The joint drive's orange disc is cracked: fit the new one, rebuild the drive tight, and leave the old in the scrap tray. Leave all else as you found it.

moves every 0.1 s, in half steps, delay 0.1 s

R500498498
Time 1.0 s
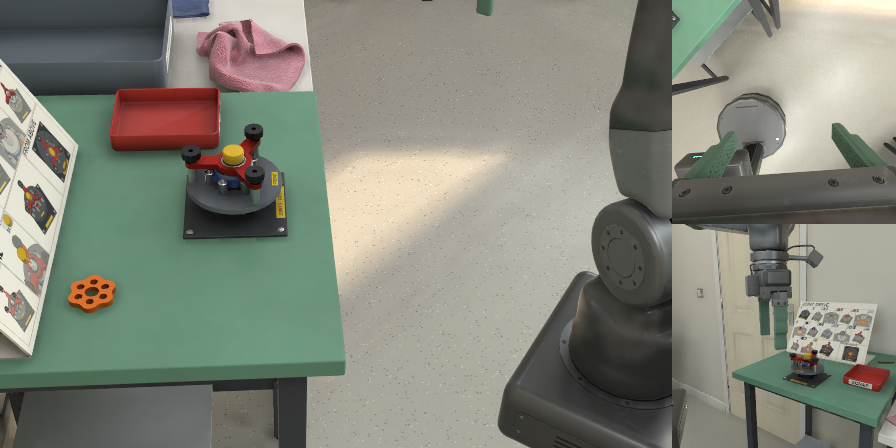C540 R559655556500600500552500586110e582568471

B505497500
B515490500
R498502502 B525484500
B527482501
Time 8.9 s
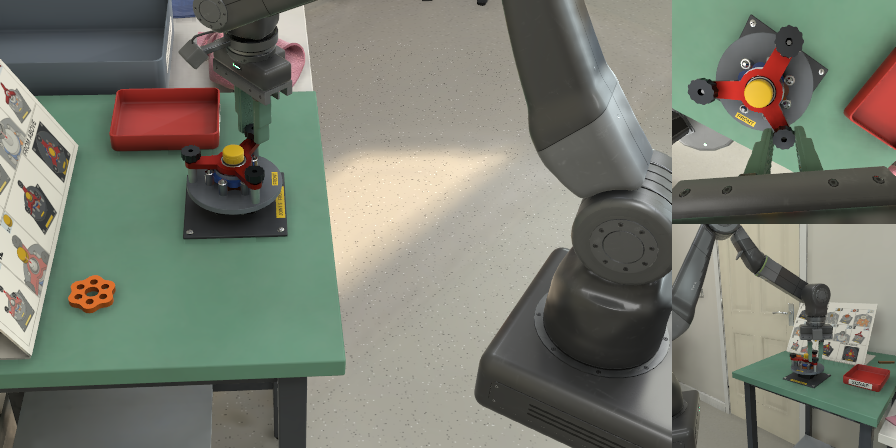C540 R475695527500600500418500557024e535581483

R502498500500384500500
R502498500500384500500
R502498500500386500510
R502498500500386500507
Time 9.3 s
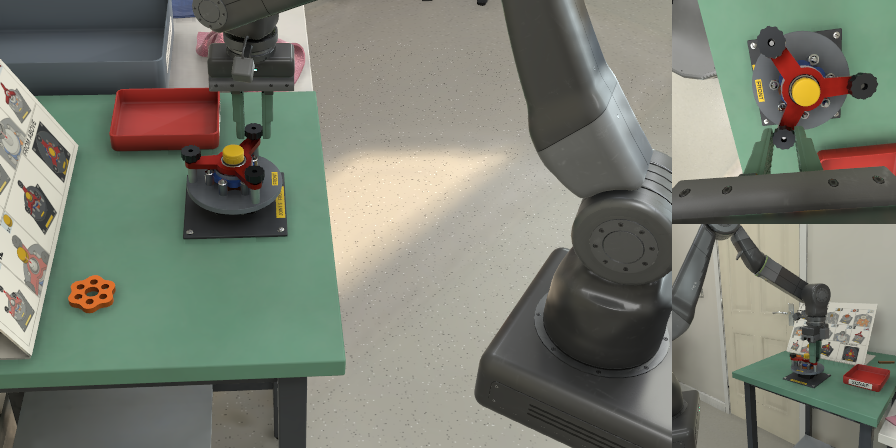C540 R475695527500600500401500484024e535581483

R502498500500400500500
R502498500500482500500
R502498500500570500500
R502500498500608500500
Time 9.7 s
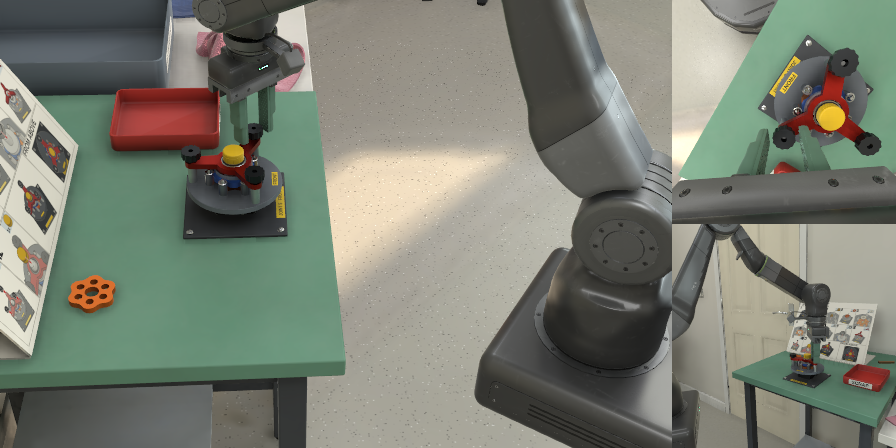C540 R475695527500600500420500440031e535581483

R502500498500616500500
R502498500500616500500
R502498500500616500500
R502498500502614500500
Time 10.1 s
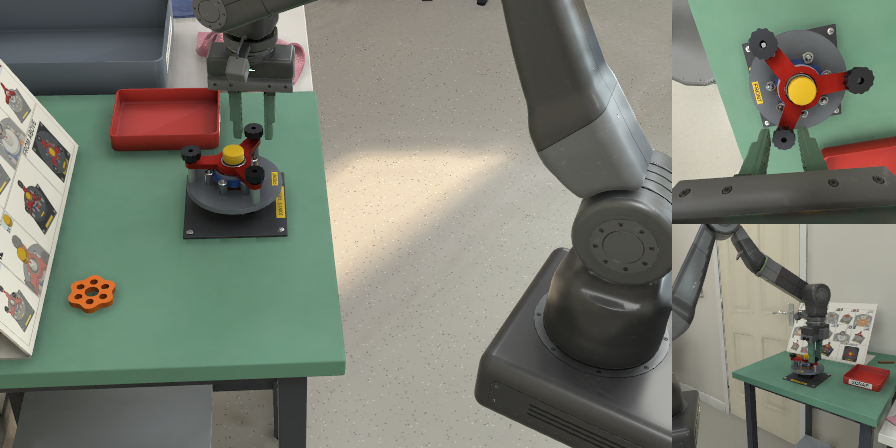C540 R475695526500600500401500513031e535581483

R502498500502614500500
R502498500500616500500
R502500500500616500500
R502500500500614500500
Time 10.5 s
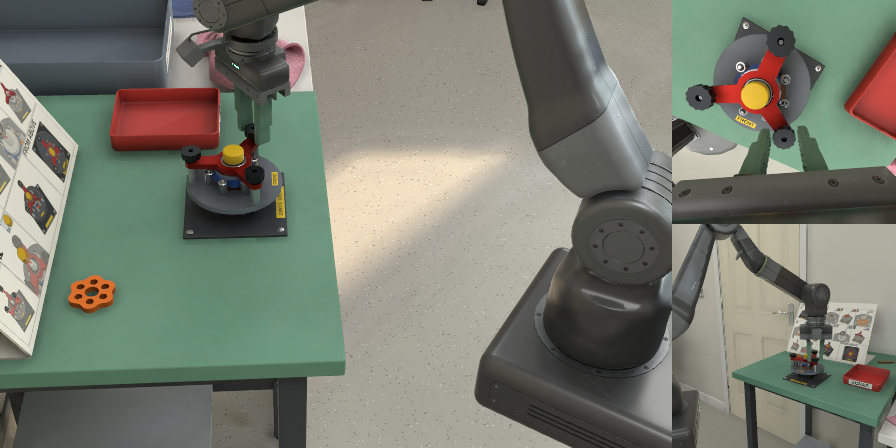C540 R475695527500600500457500590031e535581483

R502498498500614500500
R502498498500616500500
R502498500500616500500
R502500500500614500500
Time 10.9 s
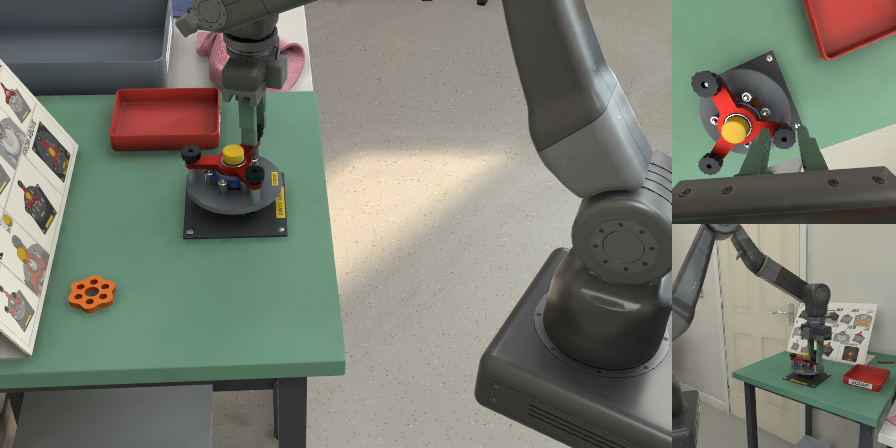C540 R475695526500600500533500594031e535581483

R502500500500614500500
R502498500500616500500
R502498500500616500500
R502498498500614500500
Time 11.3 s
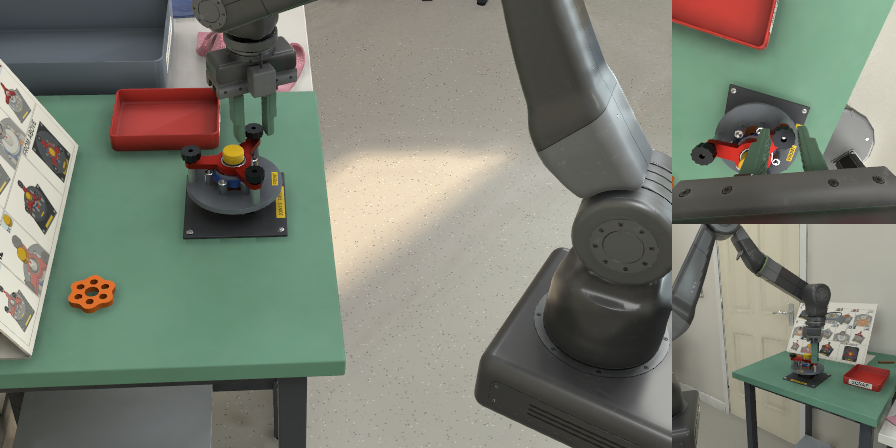C540 R475695527501600500594500534031e535581483

R502498498502614500500
R502498500502614500500
R502500500500616502500
R502500500500616502500
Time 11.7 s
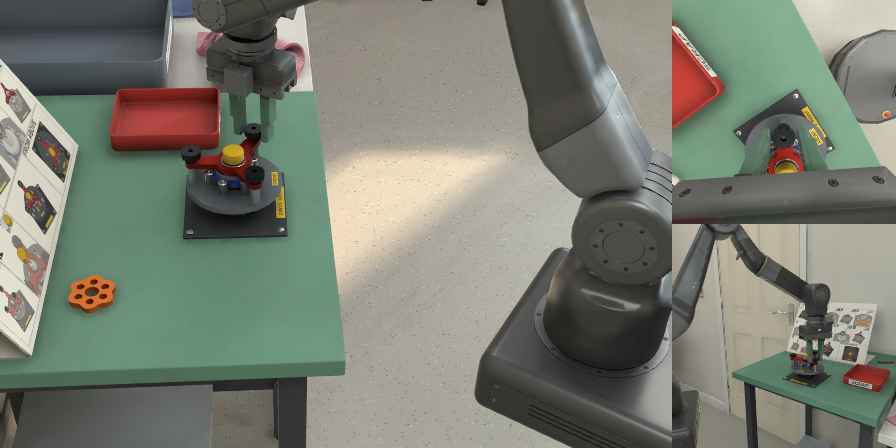C540 R475695526501600500580500440031e535581483

R502498500500614500489
R500498500500614500500
R500498500500600500500
R502498500500518500500
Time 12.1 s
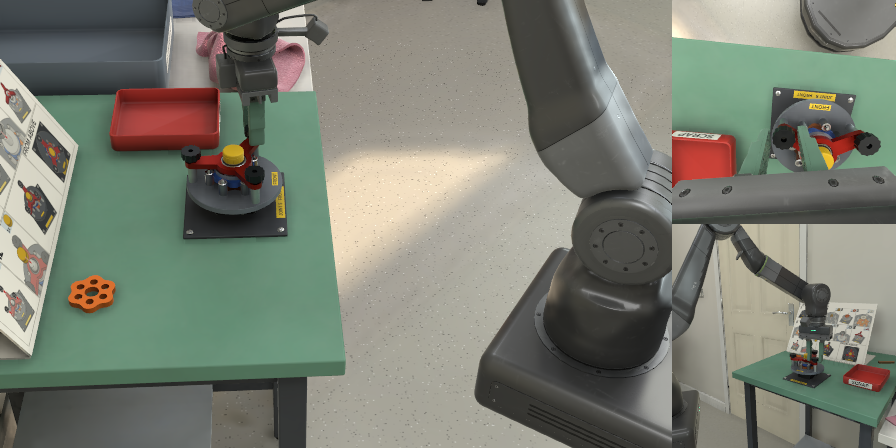C540 R475695527500600500506500400025e535581483

R502498500500430500500
R502498500500390500495
R502498500500384500500
R502498500500386500500
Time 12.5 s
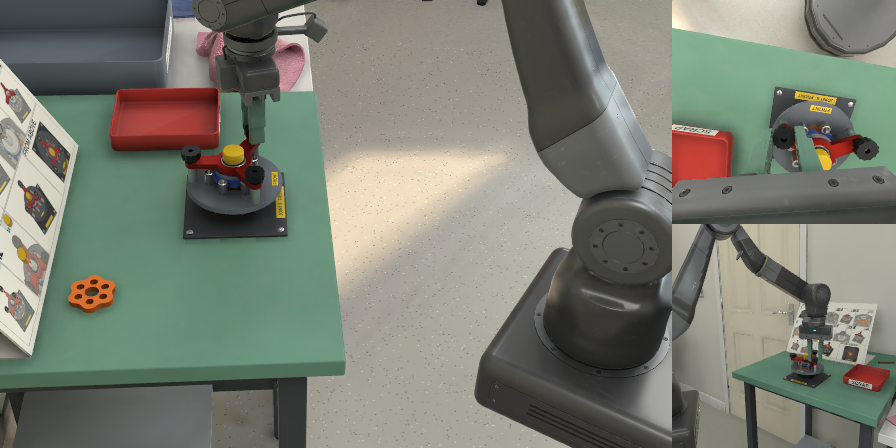C540 R475695527500600500543500410025e535581483

R502498500500386500500
R502498500500384500500
R502498500500384500500
R502498500500384500500
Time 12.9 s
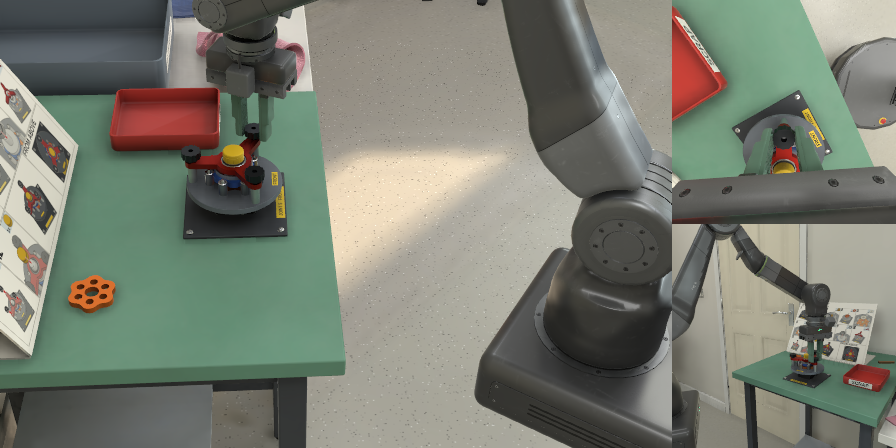C540 R475695527500600500597500476025e535581483

R502498500500386500500
R502498500500386500500
R502498500500384500500
R502498500500384500500
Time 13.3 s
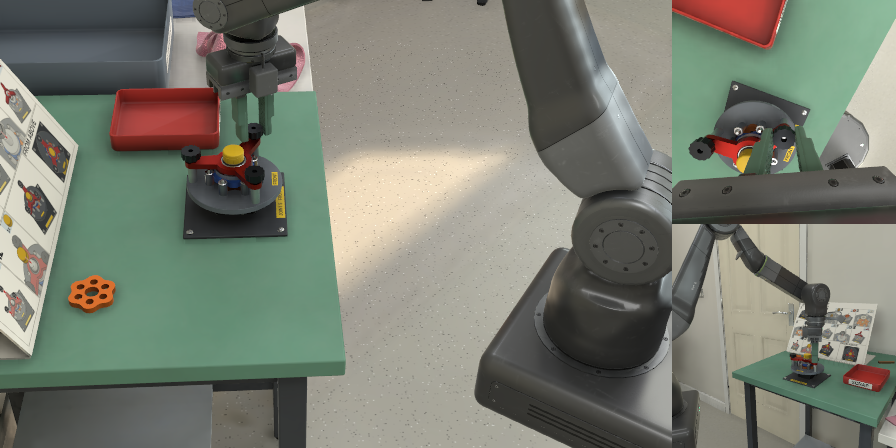C540 R475695527500600500580500560025e535581483

R502498500500386500500
R502498500500386500500
R502498500500384500500
R502498500500384500500
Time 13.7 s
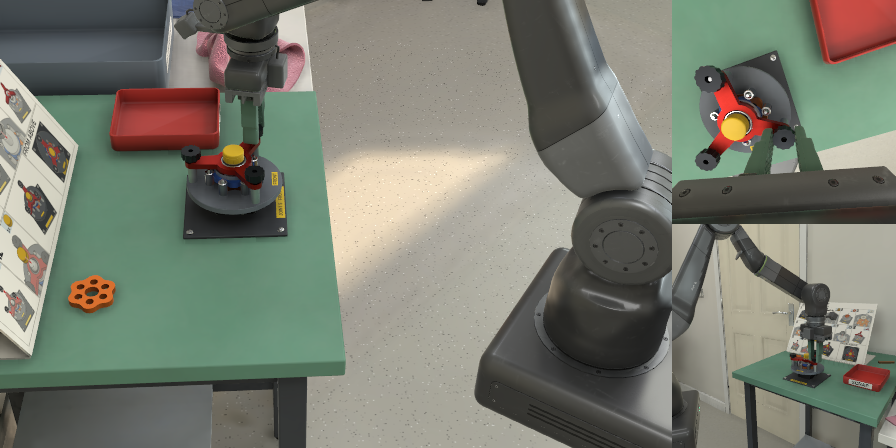C540 R475695527500600500493500600025e535581483

R502498500500384500500
R502498500500384500500
R502498500500386500500
R502498500500386500500
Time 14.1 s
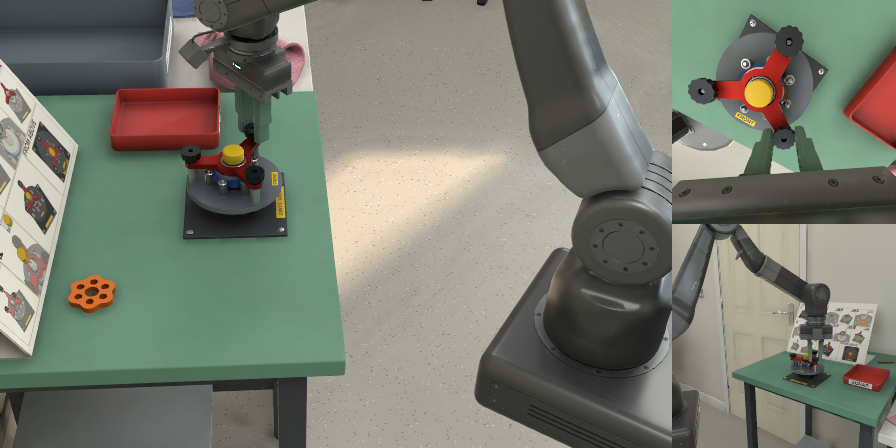C540 R475695527500600500425500566025e535581483

R502498500500384500500
R502498500500384500500
R502498500500386500500
R502498500500386500500
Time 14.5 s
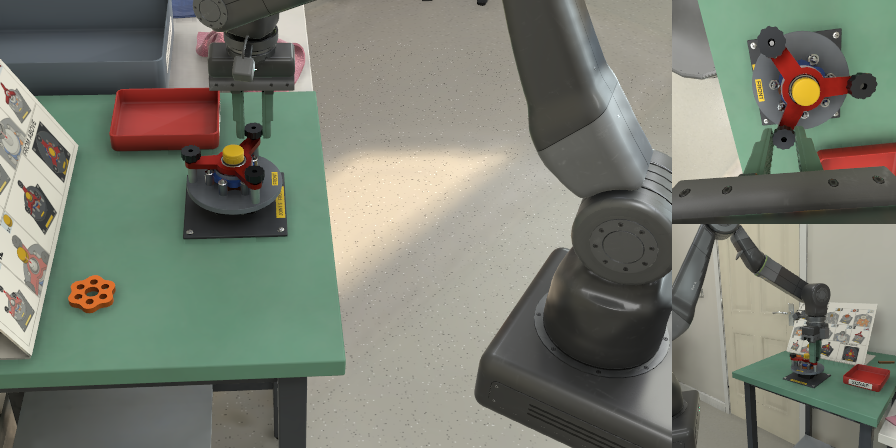C540 R475695527500600500404500473025e535581483

R502498500500392500510
R502498500500434500507
R502498500500478500500
hold
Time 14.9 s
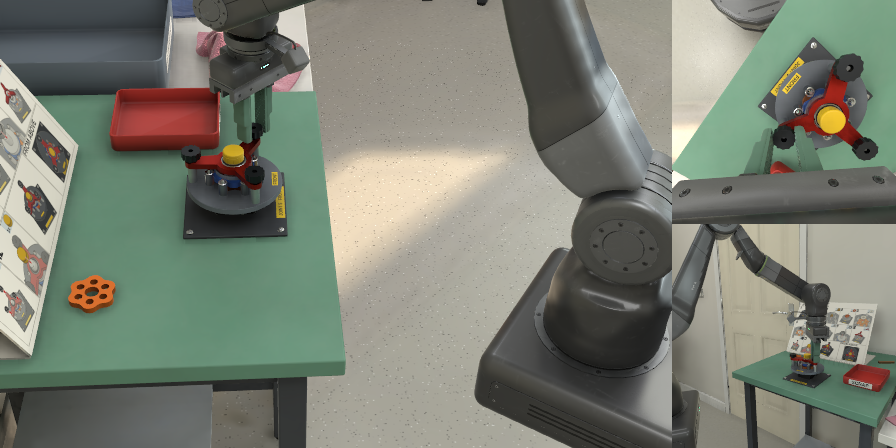C540 R475695527500600500437500423025e535581483

hold
hold
hold
hold
R502500498500548500500
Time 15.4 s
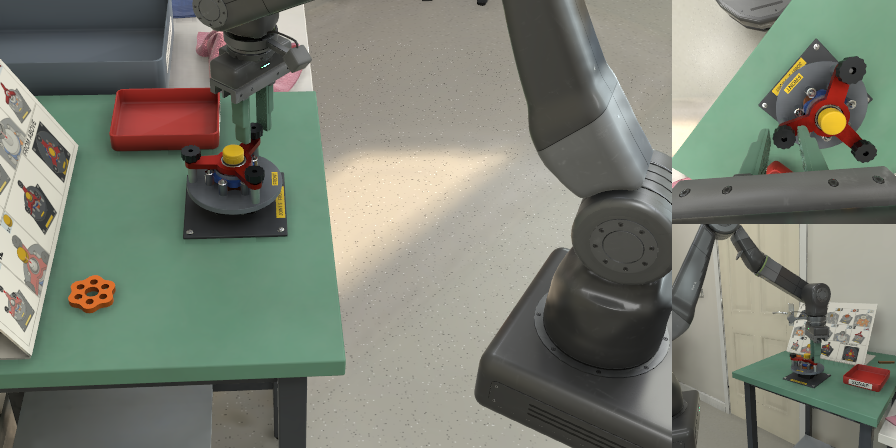C540 R475695527500600500438500422032e535581483

R502500498500598500500
R502498500500614500500
R502498500500614500500
R502498500500616500500
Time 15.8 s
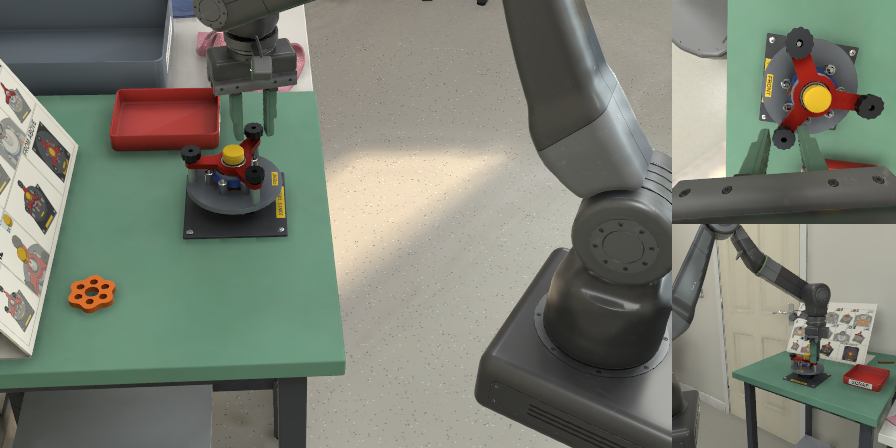C540 R475695527500600500402500480032e535581483

R502498500500616500500
R502498500500614500500
R502498500500614500500
R502500500500616498500
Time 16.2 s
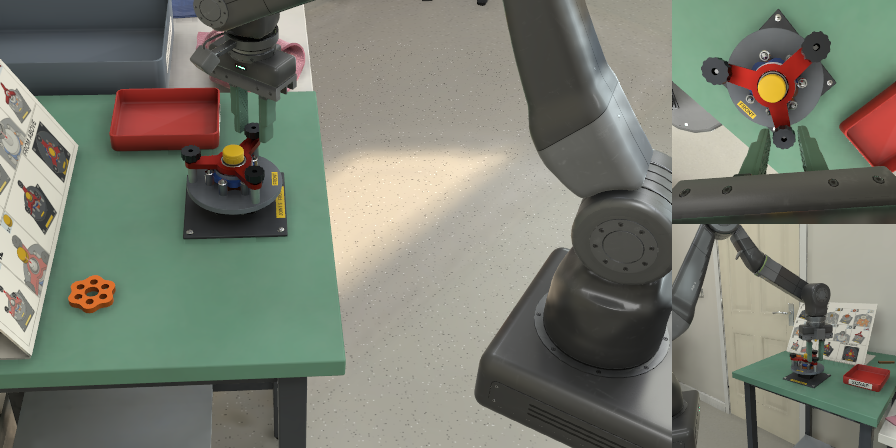C540 R475695527500600500422500563032e535581483

R502500498500616498500
R502498498500614500500
R502498500500614500500
R502498500500616500500
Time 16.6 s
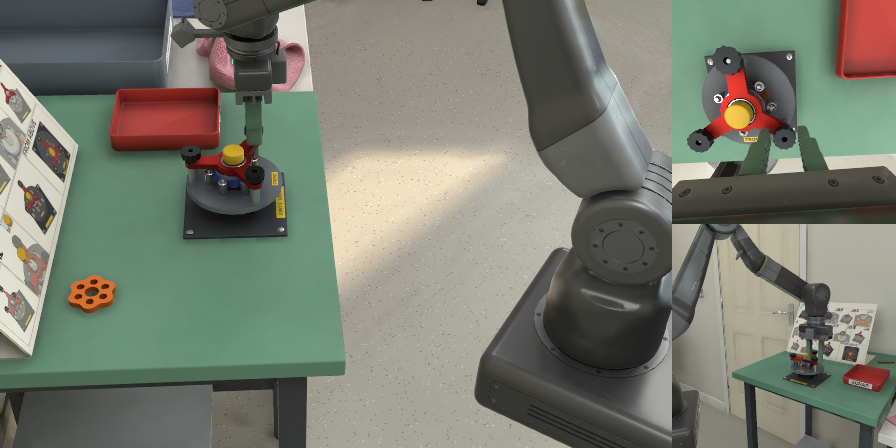C540 R475695526500600500500500600032e535581483

R502500500500616500500
R502498500500614500500
R502498500500614500500
R502498500500616500500
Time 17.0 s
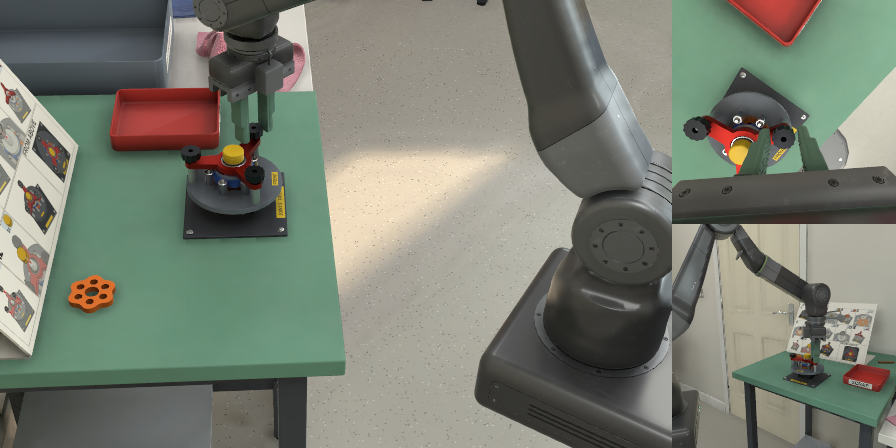C540 R475695527500600500577500563032e535581483

R502500498500616500500
R502500498500614500500
R502498500500614500500
R502498500500616500500
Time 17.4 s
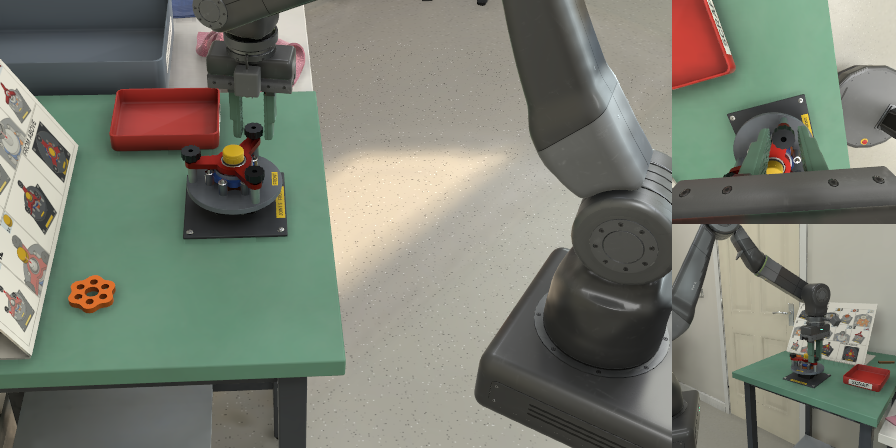C540 R475695526500600500598500480032e535581483

R502498500500616500500
R502498500500614500500
R500498500502614500489
R500500500502614500500
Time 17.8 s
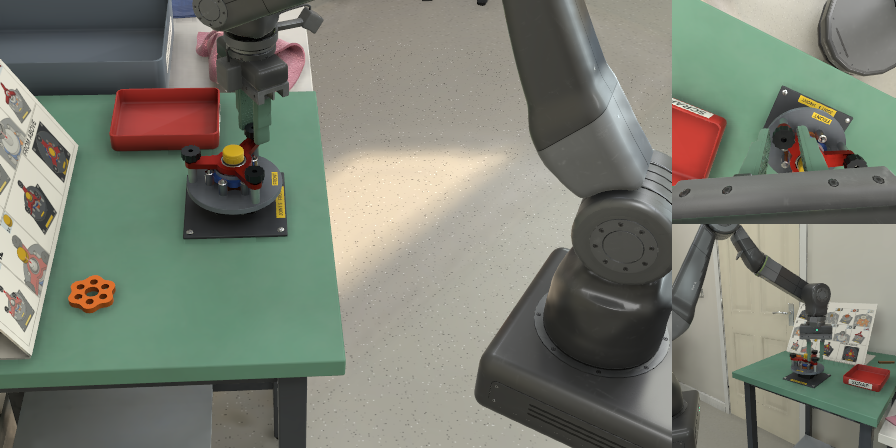C540 R475695527500600500537500407032e535581483

R502500498500598500500
R504498499500518500500
R502498500500430500500
R502498500500392500500
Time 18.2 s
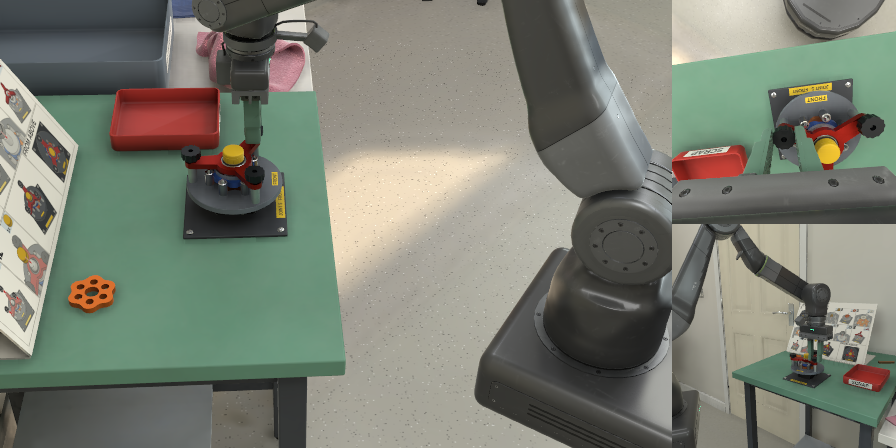C540 R475695527500600500512500401025e535581483

R502498500500384500500
R502498500500384500495
R502498500500386500500
R502498500500386500500
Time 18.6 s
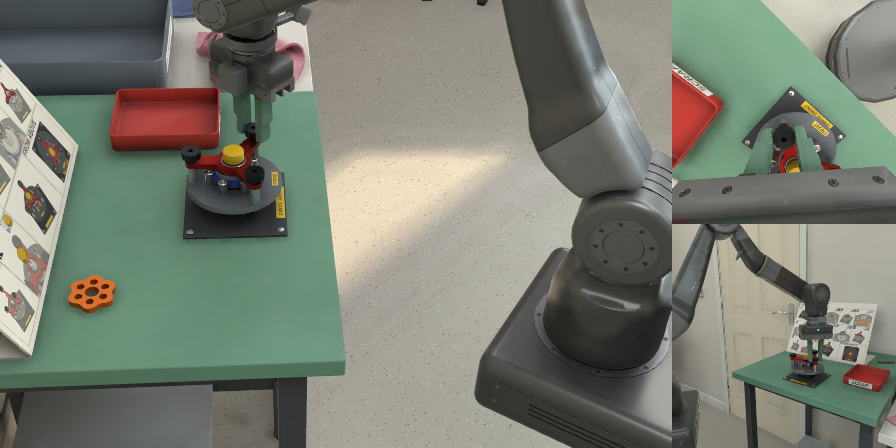C540 R475695526500600500584500446025e535581483

R502498500498384500500
R502498500498384500500
R502498500500384500500
R502498500500384500500
